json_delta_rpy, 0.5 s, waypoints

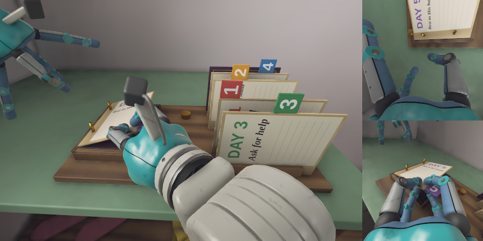R 367 138 66, 65 73 -19, 56 -64 -53, 8, tips 0 -11 123, 12 0 120, 0 10 122, -10 0 123. L 425 301 112, 41 -30 -86, -64 -77 -3, 31, tips 0 23 123, 96 0 108, 0 -22 123, -96 0 108. Base. Head 12 34. Camera 164 18 233, 82 17 -55, 20 -98 0

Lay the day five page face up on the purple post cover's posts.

{"right": {"position": {"x": -20.8, "y": -16.0, "z": 20.4}, "rotation": {"roll": -3.2, "pitch": -3.8, "yaw": 4.9}, "grip": 0.15, "thumb": {"thumb_x": 0.0, "thumb_y": -4.3, "thumb_z": 0.2}, "index": {"index_x": 4.7, "index_y": 0.0, "index_z": 3.3}, "middle": {"middle_x": 0.0, "middle_y": 6.0, "middle_z": 0.0}, "ring": {"ring_x": -7.0, "ring_y": 0.0, "ring_z": 0.0}}, "left": {"position": {"x": -0.2, "y": -0.1, "z": 0.2}, "rotation": {"roll": 0.0, "pitch": -0.3, "yaw": -0.2}, "thumb": {"thumb_x": 0.0, "thumb_y": -0.2, "thumb_z": 0.0}, "index": {"index_x": 1.1, "index_y": 0.0, "index_z": -0.1}, "middle": {"middle_x": 0.0, "middle_y": 0.0, "middle_z": 0.3}, "ring": {"ring_x": -1.1, "ring_y": 0.0, "ring_z": -0.1}}}
